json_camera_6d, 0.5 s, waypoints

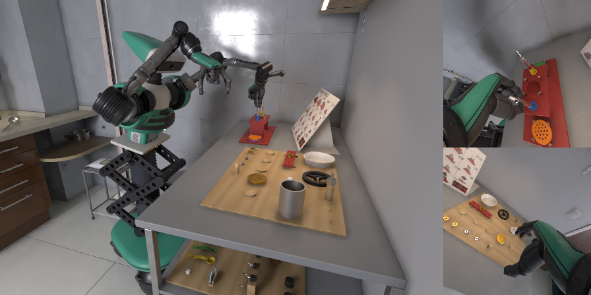R -28 -202 886, 5 94 33, 95 5 -29, 79, tips 15 0 124, 24 93 126, 7 94 125, -10 40 66, -21 39 60. L 203 -236 1366, 1 94 35, 20 34 -92, 11, tips 15 -33 124, 24 -59 125, 7 -59 126, -10 -41 66, -21 -39 60. Base. Camera 447, 0 -94 -35
{"right": {"position": [-0.028, -0.202, 0.886], "rotation": [0.295, -0.332, 0.896, 0.954, 0.053, -0.294], "gripper": 0.079, "thumb": [0.015, 0.000, 0.124], "index": [0.024, 0.093, 0.126], "middle": [0.007, 0.094, 0.125], "ring": [-0.010, 0.040, 0.066], "little": [-0.021, 0.039, 0.060]}, "left": {"position": [0.203, -0.236, 1.366], "rotation": [0.980, -0.075, 0.182, 0.197, 0.339, -0.920], "gripper": 0.011, "thumb": [0.015, -0.033, 0.124], "index": [0.024, -0.059, 0.125], "middle": [0.007, -0.059, 0.126], "ring": [-0.010, -0.041, 0.066], "little": [-0.021, -0.039, 0.060]}, "base": [0.000, 0.000, 0.000]}

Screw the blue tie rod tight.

{"right": {"position": [-0.028, -0.202, 0.886], "rotation": [0.295, -0.332, 0.896, 0.954, 0.053, -0.294], "gripper": 0.079, "thumb": [0.015, 0.000, 0.124], "index": [0.024, 0.094, 0.125], "middle": [0.007, 0.094, 0.125], "ring": [-0.010, 0.040, 0.066], "little": [-0.021, 0.039, 0.060]}, "left": {"position": [0.203, -0.236, 1.367], "rotation": [0.802, 0.206, -0.560, -0.597, 0.275, -0.754], "gripper": 0.000, "thumb": [0.017, -0.053, 0.117], "index": [0.022, -0.051, 0.122], "middle": [0.006, -0.049, 0.121], "ring": [-0.010, -0.041, 0.062], "little": [-0.020, -0.039, 0.057]}, "base": [0.000, 0.000, 0.000]}
